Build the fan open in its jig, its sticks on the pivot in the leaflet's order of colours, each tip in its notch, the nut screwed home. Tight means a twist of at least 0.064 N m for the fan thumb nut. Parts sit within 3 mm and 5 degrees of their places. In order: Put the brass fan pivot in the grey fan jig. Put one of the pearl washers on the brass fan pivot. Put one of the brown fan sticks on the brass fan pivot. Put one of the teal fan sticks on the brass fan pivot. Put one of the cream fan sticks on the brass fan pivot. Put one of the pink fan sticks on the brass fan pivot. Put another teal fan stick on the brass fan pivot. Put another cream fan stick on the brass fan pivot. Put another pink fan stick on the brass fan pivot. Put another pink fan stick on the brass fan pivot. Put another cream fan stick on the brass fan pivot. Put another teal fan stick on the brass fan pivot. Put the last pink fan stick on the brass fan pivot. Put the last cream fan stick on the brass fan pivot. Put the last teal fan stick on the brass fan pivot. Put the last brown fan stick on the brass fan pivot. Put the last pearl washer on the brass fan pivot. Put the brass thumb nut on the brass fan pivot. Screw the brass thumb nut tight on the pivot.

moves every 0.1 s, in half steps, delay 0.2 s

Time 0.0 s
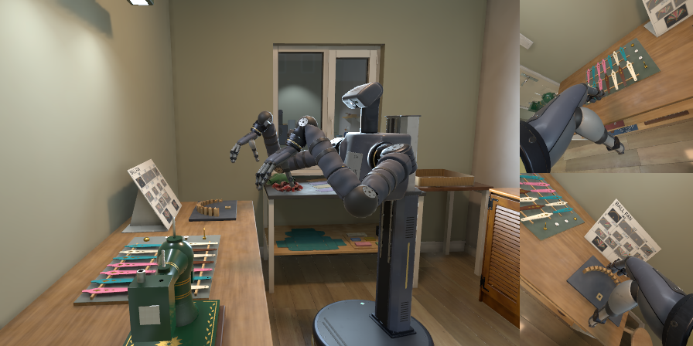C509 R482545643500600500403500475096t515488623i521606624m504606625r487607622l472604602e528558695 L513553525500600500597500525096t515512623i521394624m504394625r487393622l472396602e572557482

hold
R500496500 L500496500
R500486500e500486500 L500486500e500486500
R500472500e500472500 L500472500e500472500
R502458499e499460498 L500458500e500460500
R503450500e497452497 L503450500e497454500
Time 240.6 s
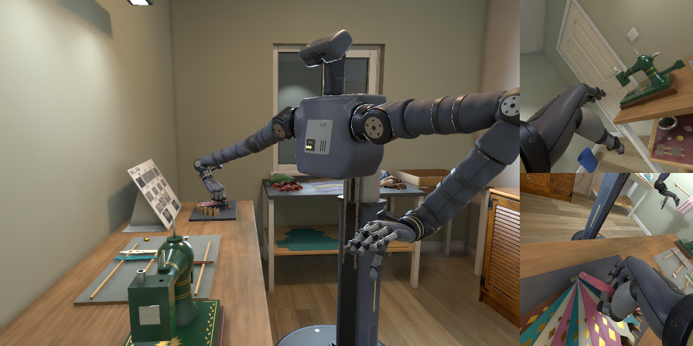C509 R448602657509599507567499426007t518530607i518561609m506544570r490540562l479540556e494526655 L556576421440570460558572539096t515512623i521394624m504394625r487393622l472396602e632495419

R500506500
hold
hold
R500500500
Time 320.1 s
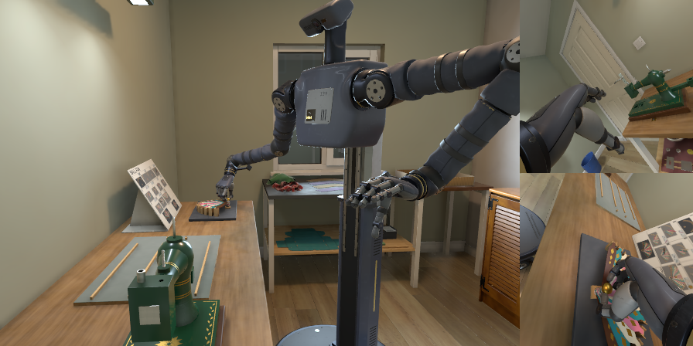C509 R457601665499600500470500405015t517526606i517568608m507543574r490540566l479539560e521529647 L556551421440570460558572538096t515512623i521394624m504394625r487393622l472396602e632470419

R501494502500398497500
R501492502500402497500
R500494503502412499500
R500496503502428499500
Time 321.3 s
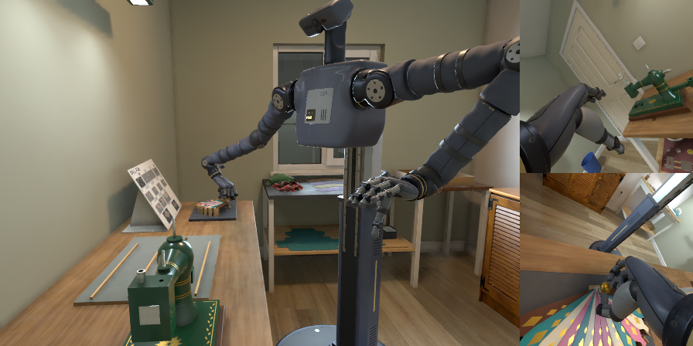C509 R457600665500600500589500454015t517525606i517568608m507543574r490540566l479539560e499520647 L555551421440570460558572538096t515512623i521394624m504394625r487393622l472396602e632470419

Ri500495500
Ri501495500
Rt500499499i500498499
Rt501502499i501497498m500500498r500500499l500500498
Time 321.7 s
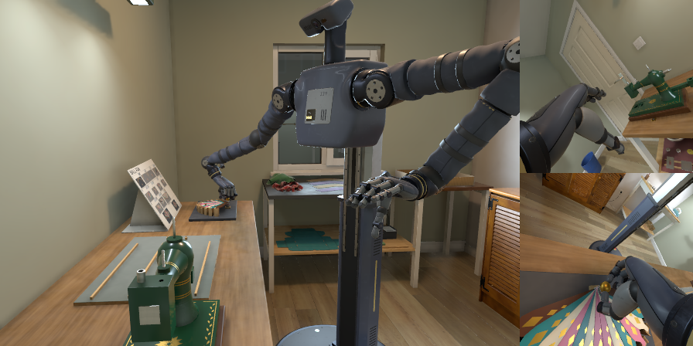C509 R457600665500600500589500454009t517529607i518563608m507543574r490540566l479539560e499520647 L555551421440570460558572538096t515512623i521394624m504394625r487393622l472396602e632470419

Rt501505497i501495496m500500497r500500497
Rt501506497i501495497m500500497l501500497
Rt500507497i501493497m500500497r500500497
R500498500500502500500m500500497r500500497l501501497
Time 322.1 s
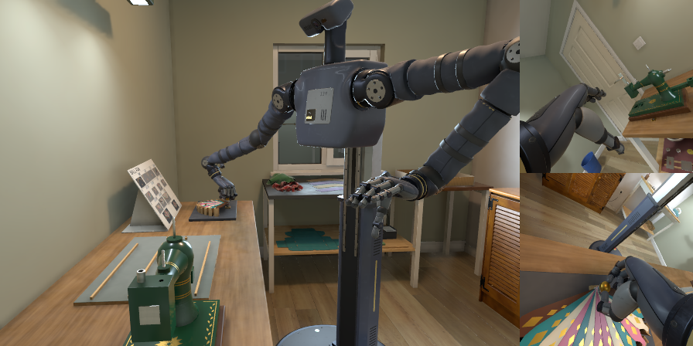C509 R457600665500600500589500454007t518530606i518562607m507543572r490540564l479539558e499520647 L555551421440570460558572538096t515512623i521394624m504394625r487393622l472396602e632470419

R500498500502508499500i501492497m500500497r500500497
R500500500502516499500m500500497r500500497l500500498
R500500500500528500500m500500497r500500497l500500498
R498500501498548501500t501506497m500500497l500500498
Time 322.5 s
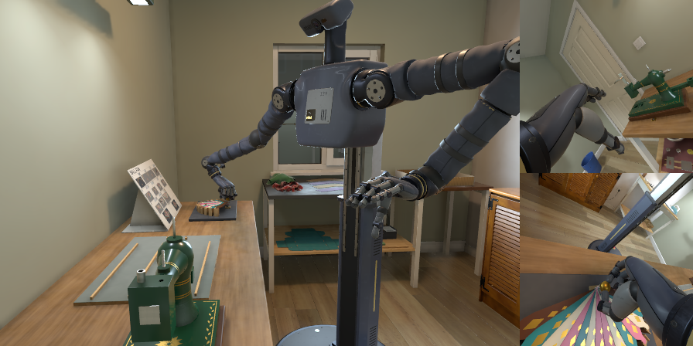C509 R457600665500600501587500450007t517531606i518562608m507543568r490540560l479540555e498520647 L555551421440570460558572538096t515512623i521394624m504394625r487393622l472396602e632470419

R498500501500568500500m500500497r500501498l500501498
R498500501500586500500
R498500501501598502500e551510514
R501500502500604500500m500501499r499501499l500501499
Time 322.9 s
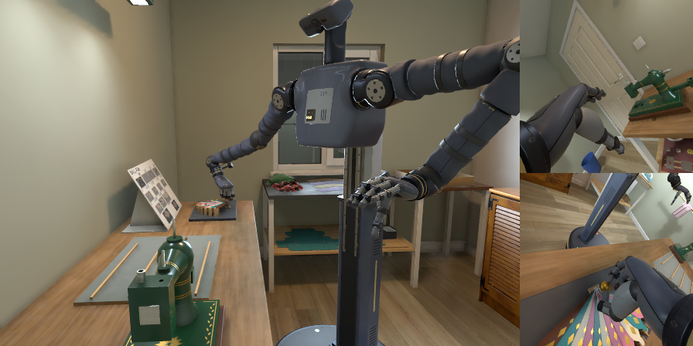C509 R457600665501600500559500419007t517531606i518562608m507543565r491540558l479540552e499521647 L555551421440570460558572538096t515512623i521394624m504394625r487393622l472396602e632470419

R501500502500604500500
R501502502501602502500
R503502503501602502500m500501499r500502499l500501499
R503500503501604502500
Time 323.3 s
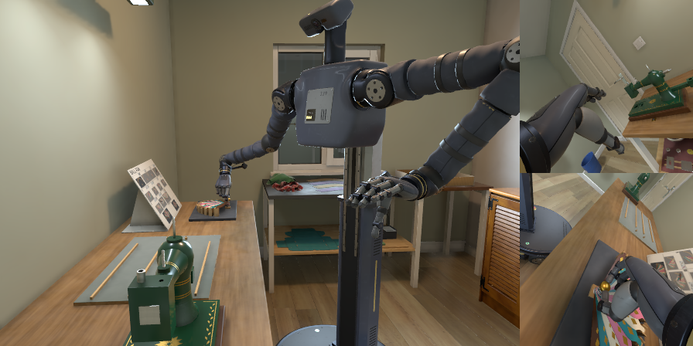C509 R457600666501600500486500401007t518531606i518562608m507544563r490541556l478541551e513525649 L556551421440570460558572538096t515512623i521394624m504394625r487393622l472396602e632470419

R503500503501604502500
R501502502501604502500
R503502500501604502500
R503502500501602502500
